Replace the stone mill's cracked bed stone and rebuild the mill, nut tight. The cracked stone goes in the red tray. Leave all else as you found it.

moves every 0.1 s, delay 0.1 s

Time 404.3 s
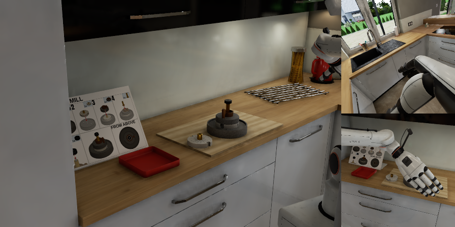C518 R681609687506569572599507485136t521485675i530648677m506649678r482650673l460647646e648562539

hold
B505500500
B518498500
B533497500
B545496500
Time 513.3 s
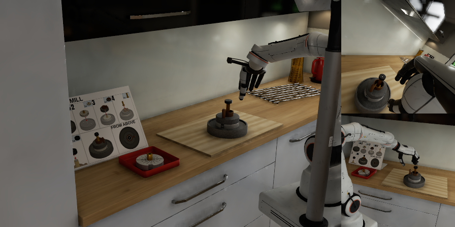C518 R583630719487593533520470593060t521526677i530607678m505608678r482608673l461611655e641560582

R512496474510500505500
R508497483506500503500
R503499493
hold
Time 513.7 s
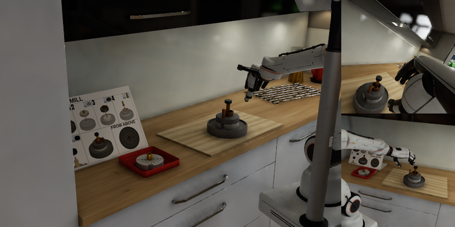C518 R587628709481586546522458588060t521526677i530607678m505608678r482608673l461611655e652564566

hold
hold
hold
hold
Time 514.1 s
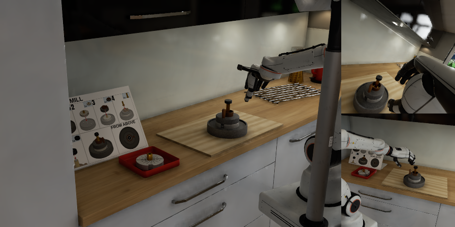C518 R587628709481587546522458588060t521526677i530607678m505608678r482608673l461611655e652564566

R501500501
R501500502
R500500501501500500500
hold
hold
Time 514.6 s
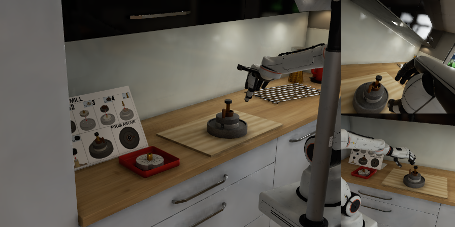C518 R587628710481587546522458588060t521526677i530607678m505608678r482608673l461611655e652564566

hold
hold
hold
hold
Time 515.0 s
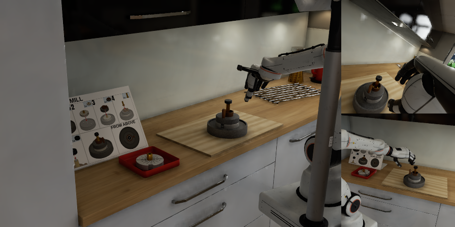C518 R587628710481586546522458588060t521526677i530607678m505608678r482608673l461611655e652564566

hold
hold
hold
hold
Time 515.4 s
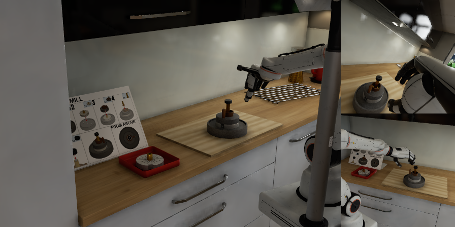C518 R587628710481587546522458588060t521526677i530607678m505608678r482608673l461611655e652564566

done
